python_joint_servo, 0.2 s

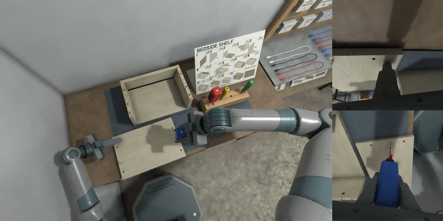R joints 54 63 -77 134 67 -60 -5, 432 -183 1053, 13 45 -88, -97 26 -1, 42. L joints 8 2 6 98 45 -95 -73, 539 115 891, 18 -68 -71, 97 26 0, 0. Torso joints 920. Base. Camera 301 -80 1810, 33 -11 -94, -32 -95 0
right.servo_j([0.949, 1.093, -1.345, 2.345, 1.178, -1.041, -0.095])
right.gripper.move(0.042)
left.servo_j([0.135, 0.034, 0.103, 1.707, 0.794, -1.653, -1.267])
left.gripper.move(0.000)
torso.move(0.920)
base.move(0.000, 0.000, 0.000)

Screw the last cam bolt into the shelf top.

right.servo_j([0.936, 1.087, -1.350, 2.333, 1.166, -1.029, -0.094])
right.gripper.move(0.032)
left.servo_j([0.135, 0.033, 0.099, 1.699, 0.786, -1.652, -1.266])
torso.move(0.919)
